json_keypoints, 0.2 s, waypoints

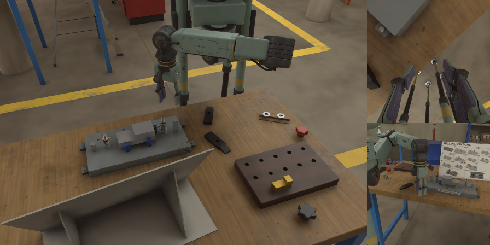R 404 -207 50, 0 0 -100, -50 -87 0, 54. Base. Camera 1359 -198 731, -76 3 -65, 6 100 -2
{"arm": {"points": [403.9, -207.4, 169.9, 422.5, -175.1, 50.0, 386.0, -239.2, 49.8]}, "base": [0.0, 0.0, 0.000]}

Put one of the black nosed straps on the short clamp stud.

{"arm": {"points": [403.9, -207.5, 169.8, 422.6, -175.2, 49.9, 385.9, -239.2, 49.7]}, "base": [1.0, 0.9, 0.017]}
